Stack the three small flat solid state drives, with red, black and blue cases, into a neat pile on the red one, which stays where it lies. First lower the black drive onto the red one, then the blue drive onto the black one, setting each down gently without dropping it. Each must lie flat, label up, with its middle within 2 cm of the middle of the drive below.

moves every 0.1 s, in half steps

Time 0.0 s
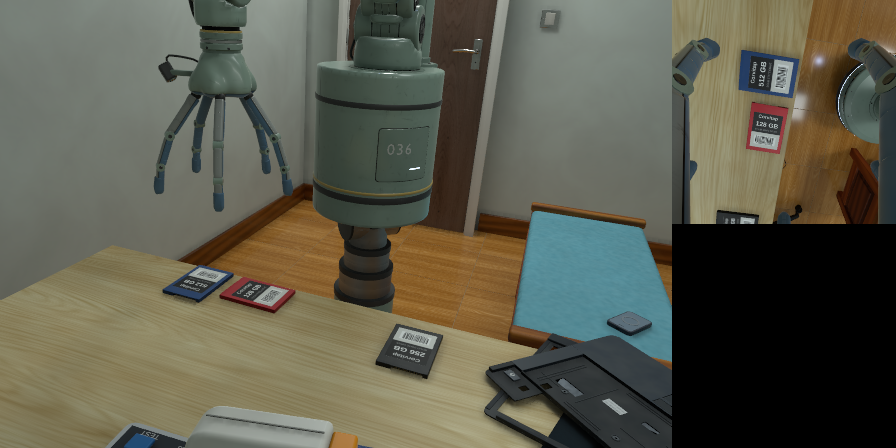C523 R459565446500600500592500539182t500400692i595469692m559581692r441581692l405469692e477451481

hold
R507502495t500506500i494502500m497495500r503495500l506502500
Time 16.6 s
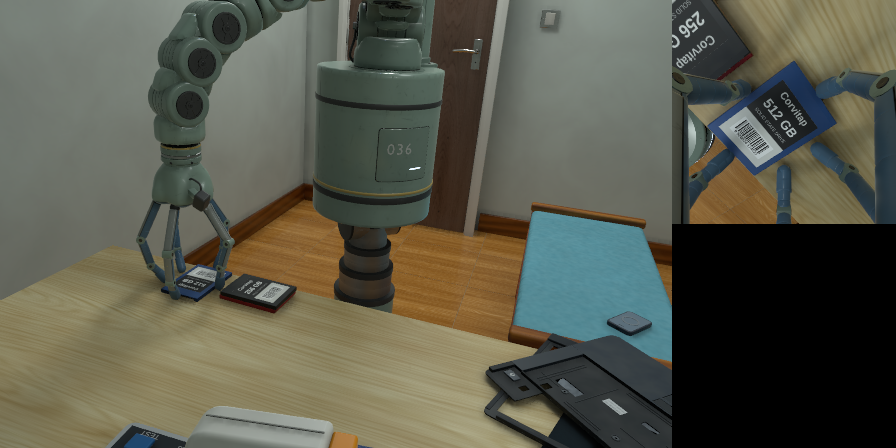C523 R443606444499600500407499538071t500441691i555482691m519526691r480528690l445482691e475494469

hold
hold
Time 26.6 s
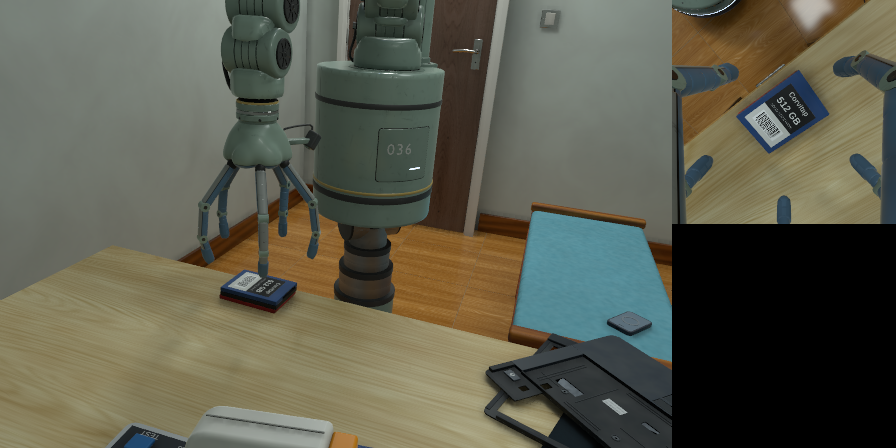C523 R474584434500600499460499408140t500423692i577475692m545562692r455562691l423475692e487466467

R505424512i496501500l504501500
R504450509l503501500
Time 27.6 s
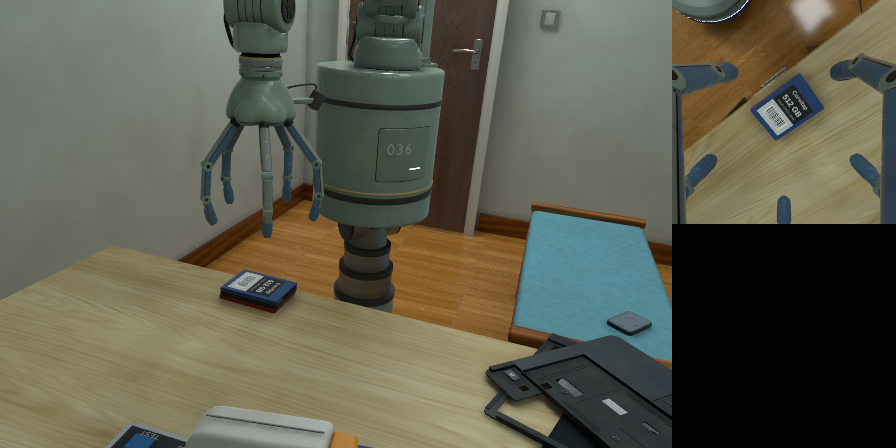C523 R475572436500600500460500408140t500423692i573476692m545562692r455562691l426476692e487457472

hold
hold
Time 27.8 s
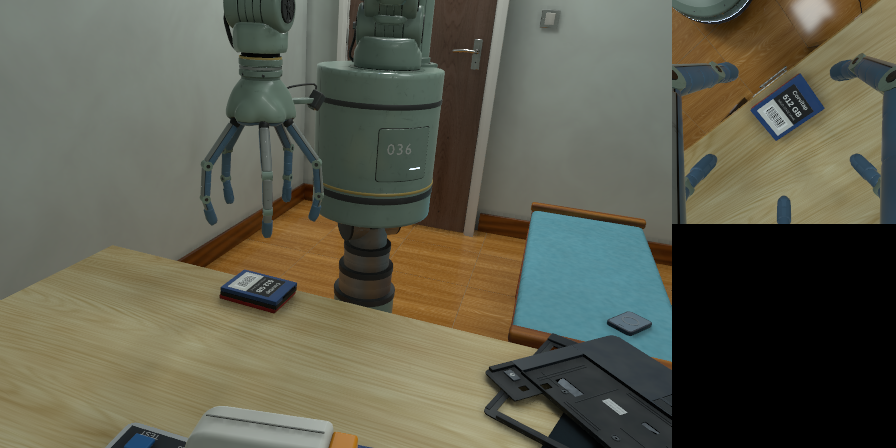C523 R475572436500600500460500408140t500423692i573476692m545562692r455562691l426476692e487457472

hold
hold
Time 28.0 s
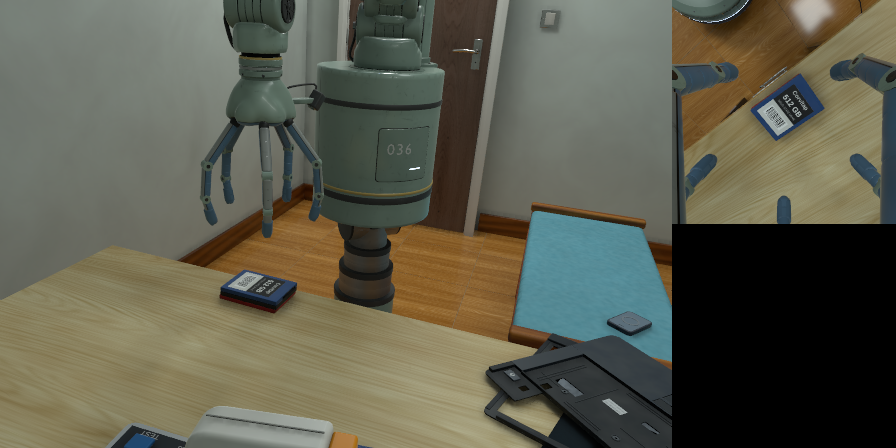C523 R475572436500600500460500408140t500423692i573476692m545562692r455562691l426476692e487457472

done
